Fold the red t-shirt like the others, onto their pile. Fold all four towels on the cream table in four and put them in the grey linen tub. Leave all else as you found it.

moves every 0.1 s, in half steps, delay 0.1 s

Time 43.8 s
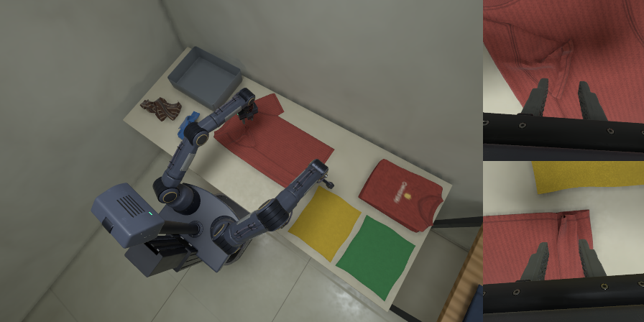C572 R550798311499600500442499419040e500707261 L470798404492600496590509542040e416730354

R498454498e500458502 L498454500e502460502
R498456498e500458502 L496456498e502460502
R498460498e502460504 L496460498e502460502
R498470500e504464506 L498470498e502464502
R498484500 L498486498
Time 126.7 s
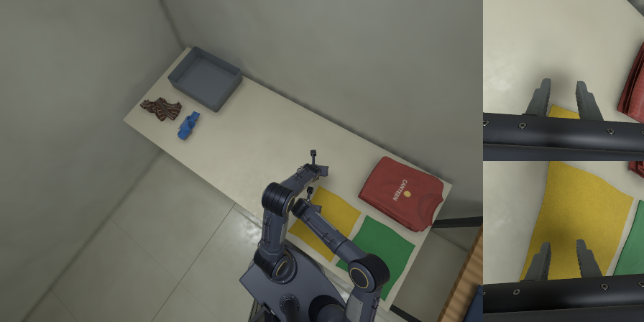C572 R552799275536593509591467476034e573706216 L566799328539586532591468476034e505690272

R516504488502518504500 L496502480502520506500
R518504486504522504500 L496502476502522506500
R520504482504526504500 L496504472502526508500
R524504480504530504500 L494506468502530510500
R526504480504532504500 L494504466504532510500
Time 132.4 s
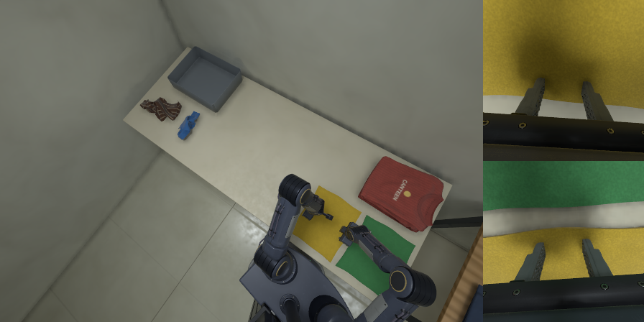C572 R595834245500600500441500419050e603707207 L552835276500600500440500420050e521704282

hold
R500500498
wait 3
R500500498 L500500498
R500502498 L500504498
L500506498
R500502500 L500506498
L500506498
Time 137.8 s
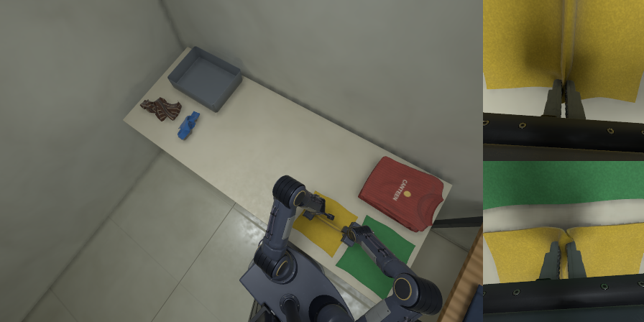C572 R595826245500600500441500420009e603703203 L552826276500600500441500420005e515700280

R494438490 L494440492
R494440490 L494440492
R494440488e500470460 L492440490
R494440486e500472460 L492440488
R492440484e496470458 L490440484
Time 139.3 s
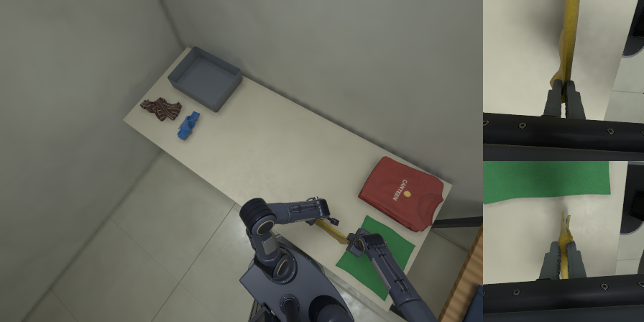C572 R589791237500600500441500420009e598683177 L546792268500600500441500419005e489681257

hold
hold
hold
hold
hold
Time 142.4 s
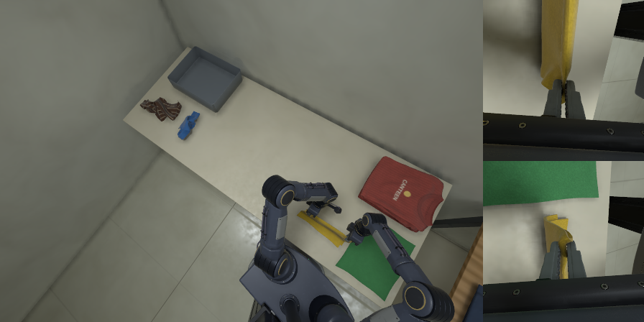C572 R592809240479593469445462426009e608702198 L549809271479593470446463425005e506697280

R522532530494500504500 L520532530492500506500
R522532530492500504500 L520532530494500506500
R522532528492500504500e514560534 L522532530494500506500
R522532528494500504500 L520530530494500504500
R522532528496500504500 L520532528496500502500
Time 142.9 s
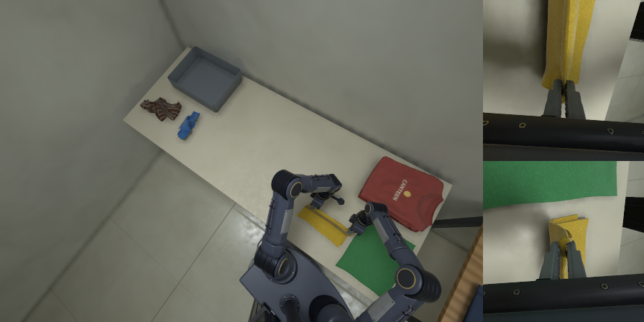C572 R597818249475589463447455428009e611715208 L555818280474589463448455428005e514709288

R522534528 L520534528498500502500
R522534528498500500500 L520534530498500502500
R520534528498500500500 L520532530498500502500
R518532526498500502500 L518530526498500502500
R518526520498500502500 L516526522498502502500
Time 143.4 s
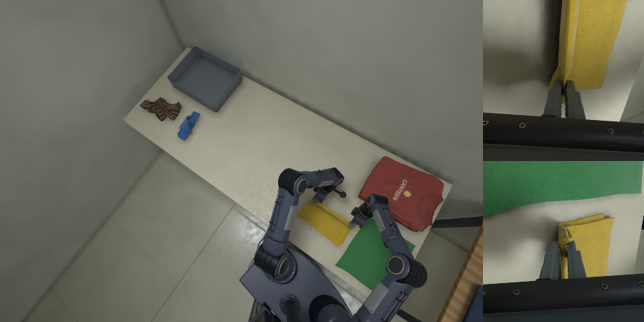C572 R603827257473588460448452430009e612730215 L560827288473588460449452429005e521721293

R516522518 L514522518
R512518514500500500500 L510518514
R508514508 L506514510498500502500
R504508504500500500500 L504506506
R502502500
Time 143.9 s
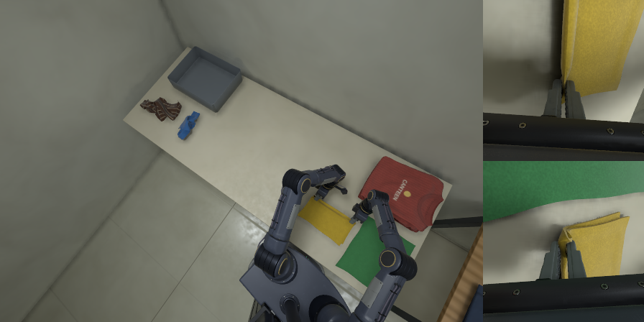C572 R606832261471587459448450430009e611740219 L563832293471587459449450430005e525729294

hold
hold
R500496498500498500531 L500496498500500500535
R502492500 L500492500
R502490500 L500490500
R502492500 L502490502
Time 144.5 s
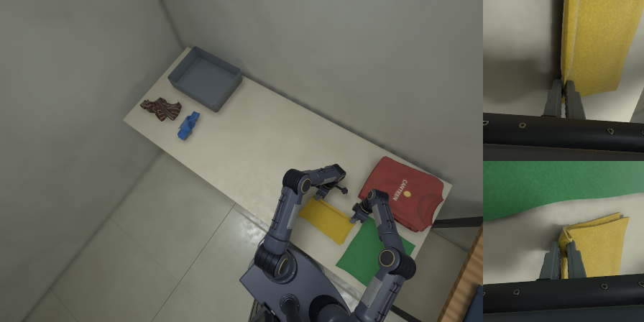C572 R607832262472587459449450430011e610741219 L564832293471587459449450430005e526729294

R504492504502500500500 L504492504502500498500
R506492506504500498500 L506494506504500496500
R508492510508500494500 L510492510510500494500
R510488514514500490500 L512488514514500490500
R512478516520500486500 L512476514520500486500
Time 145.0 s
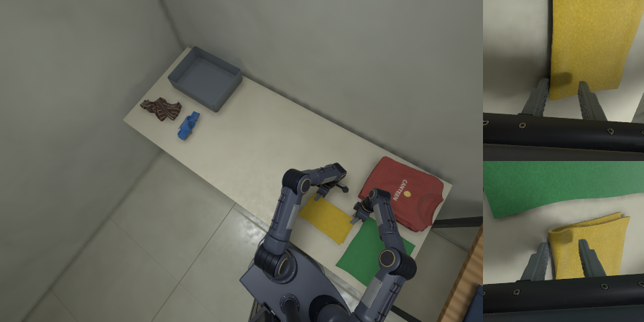C572 R608830264474588461448453429040e610740219 L565830295473589462448454428040e525727294

R510466512526500482500 L508464512526500484500
R502450502528500482500 L502450502528500482500
R494438490528500482500 L494440490528500480500
R484438476528500482500 L484438476526500482500
R476440464526500482500e484400438 L476440464526500482500
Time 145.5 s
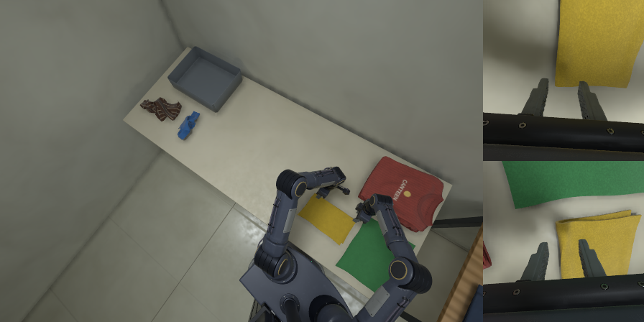C572 R610820266488598482443478421040e609719211 L566820297488598483442479421040e518711288

R470448454522500486500 L472448456522500486500
R470456454516500490500 L472456454516500488500
R480474468508500494500 L480474468
L492492488502500498500
hold
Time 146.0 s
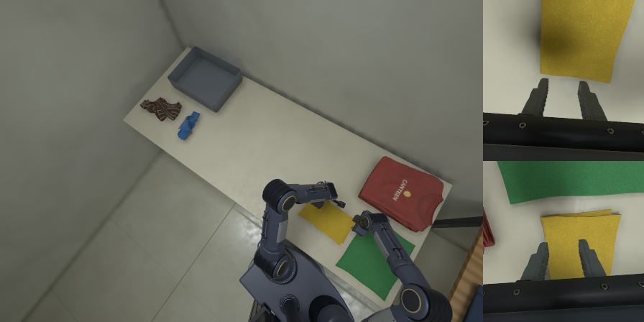C572 R603808256500600500441500419040e604698197 L560808287501600500441501419040e506693275

R502500500500500500500
hold
R500496496500500500510 L498498496500498500508
R504498490 L498500498500494500500
R512498486 L498502498500488500500
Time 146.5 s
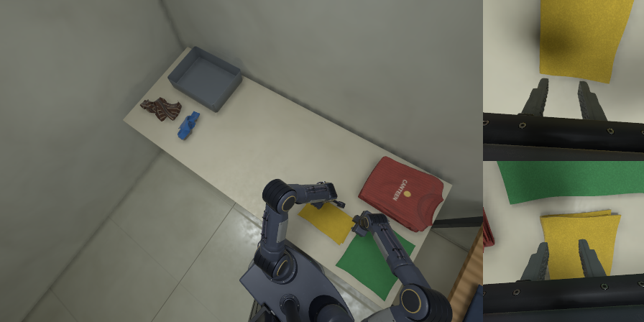C572 R603808256500600500441500419040e604698197 L560808287501600500442500419040e506693275

R520500478 L498504496498482500500
R524500472 L496504496498478500500
R530500466 L494506496498474500500e500506506
R534498462 L494508494498470500500
R536498460 L494510494496466500500
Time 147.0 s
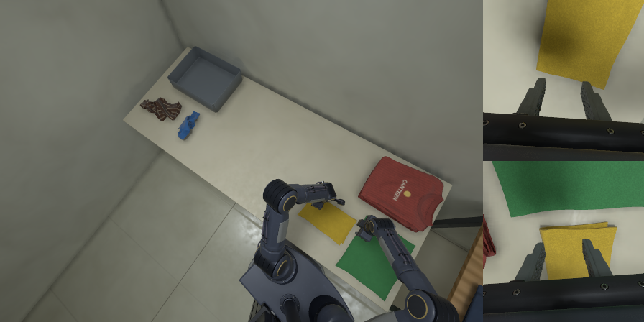C572 R609808251500600500441500419050e607696193 L559810287501600499457499410048e507693275

R538498458 L496508494496466498500
R540500458500498500500 L494510496498464498500
R538500458 L494510496498464500500
R538500458 L494510494496464500500
R538498458e522498468 L494508496496466500500
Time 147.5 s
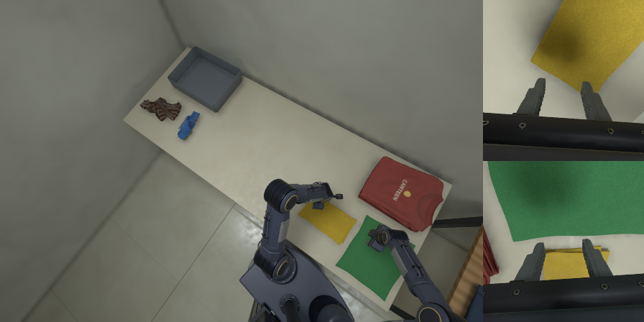C572 R619808240500600500442500418050e611694185 L558813286502600496488496401048e508694275

R540498458 L492510496496466500500
R540500458 L494510494498464500500
R538500458 L494510494498464498500
R538498458 L494508496496464498500
R538498458 L494510496496464500500
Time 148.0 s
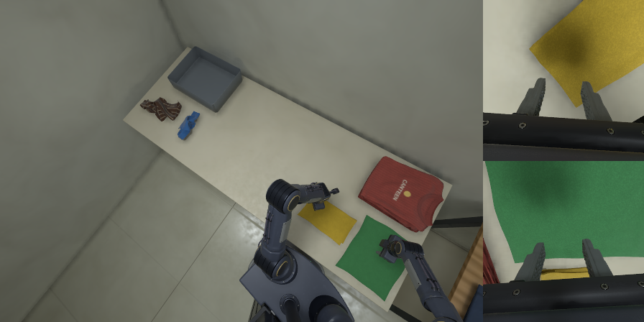C572 R629808229500600500442500418050e616693176 L556816285504600494521493402048e509694275

R538500458 L494510496496464500500
R540500458 L494510496498466500500
R538500458 L492510496498466500500
R540498458502498500500 L494510494496464498500
R538498460 L494508496496464498500
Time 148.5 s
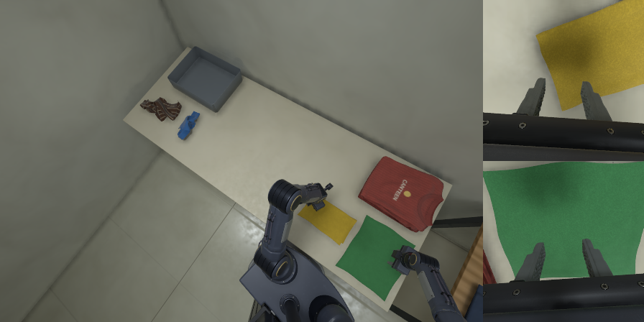C572 R640808218500600500442500418050e619692169 L555819285507600493551490415048e511694275

R538500460 L494510498498464500500
R536500462 L494510496498468500500
R530500466 L494508496498472498500
R524498470e510504480 L496506498498476498500
R520498476e510504482 L496504498498480500500
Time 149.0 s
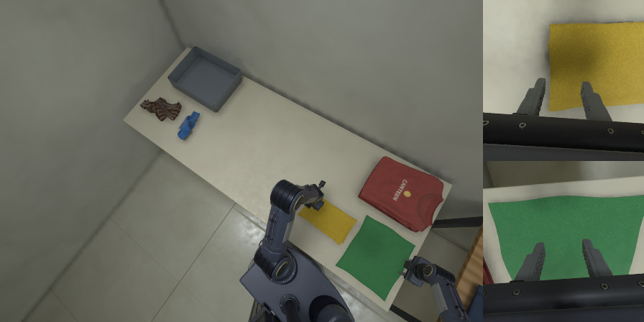C572 R650809208500600501443500418050e621693162 L553821284510599493574487434048e513694275

R516500482 L496502498498486500500
R508500490
L498500498500498500500
hold
hold
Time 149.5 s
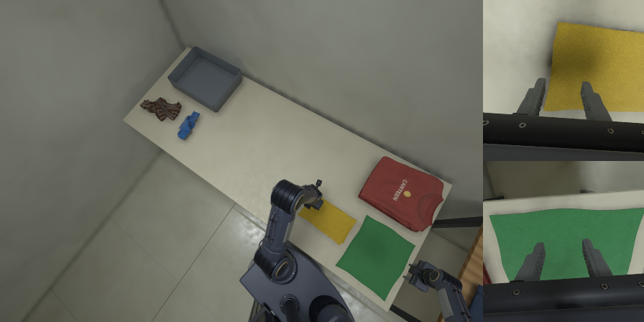C572 R653809204500600501443500418050e623693159 L553822284511599492581487443048e513694275

hold
hold
hold
R496498500 L498500500
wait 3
L502520496500504500500
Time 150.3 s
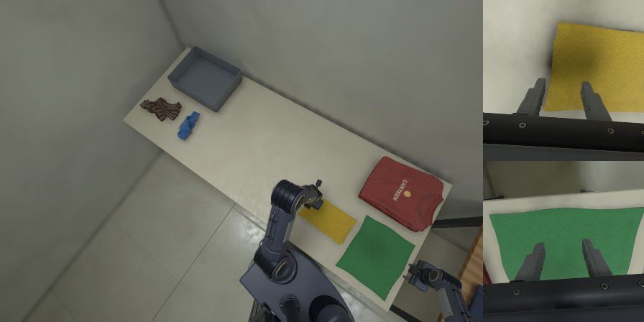C572 R653809204500600500443500418050e623693159 L553822284511599492581487443048e513694275

L504544494500508500500
L506554494500510502500
L506548494502508502500
L504530496502506500500
L500510498
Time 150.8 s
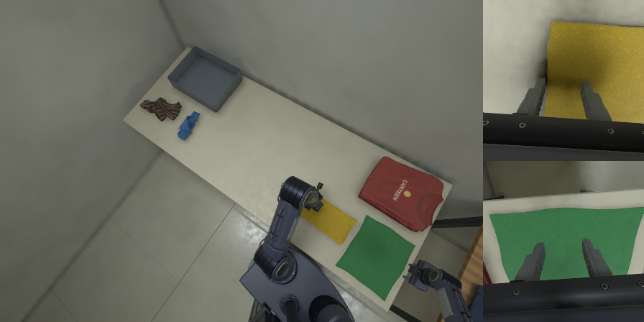C572 R653809205500600500443500418050e623693159 L554833283509599492577488438048e521701279

hold
L498498498
hold
L498502498
L500504498
L500504498
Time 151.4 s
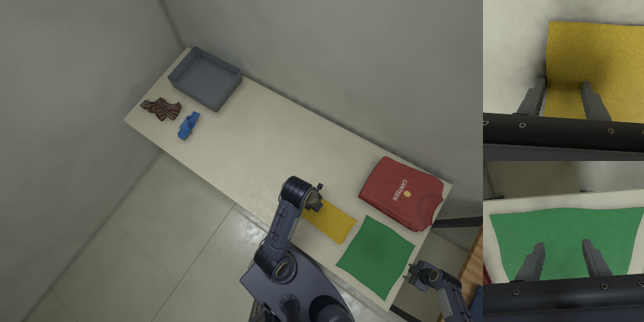C572 R653809204500600500443500418050e623693159 L554834283510599492577488437048e522703280

L500504498
L498504498
L498504500
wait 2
L498504500500500500495
hold
L498504500500500500495
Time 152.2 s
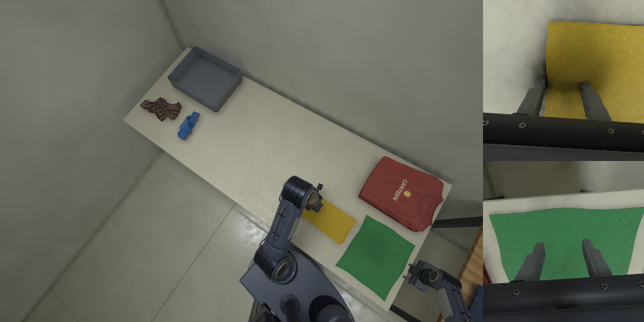C572 R653809204500600501443500418050e623693159 L555835283509599492577488437048e523703280

L500504498500500500504
L500502498500500500504
L500504498500500500504
L498504500500500500504
L498502500500500500504
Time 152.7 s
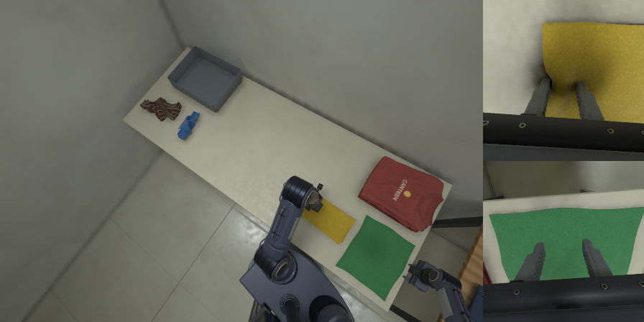C572 R653809204500600500443500418050e623693159 L555835283510599492577488437031e523703280

L498504500500500500504
L496504500500500500504
L496504500500500500504
hold
L496504500502498502504
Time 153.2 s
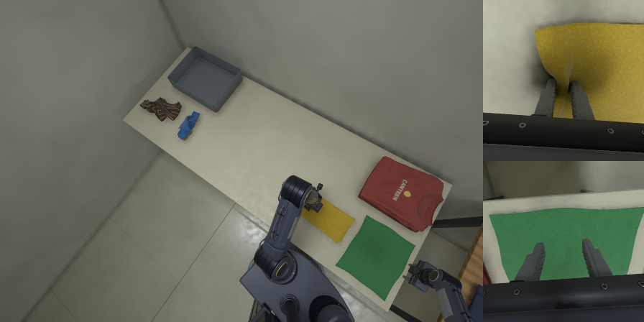C572 R653809204500600501443500418050e623693159 L555835282511599491577486437020e522704281

hold
L496504500500500502504
hold
L496506500500500502504
hold
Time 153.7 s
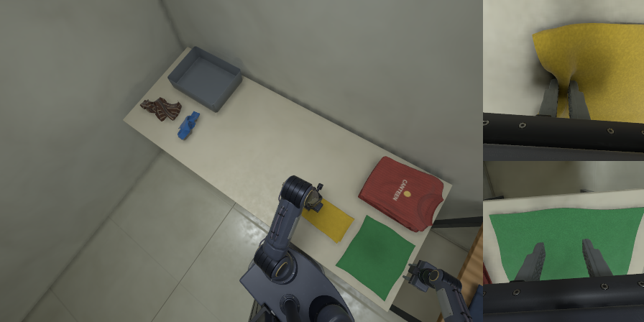C572 R653809204500600500443500418050e623693159 L555835282510599492577487438012e522704281

L496504500
L496504500502500500500
hold
hold
hold
